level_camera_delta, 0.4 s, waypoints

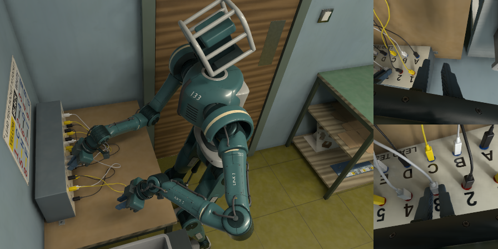R -401 1036 765, -63 75 -20, 32 1 -95, 12. L -167 1015 588, -68 74 3, -4 1 -100, 22. Base. Camera 1176, 6 70 71, 100 -8 0

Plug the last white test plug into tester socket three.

R502501500500500499510 L500500500 B500500500
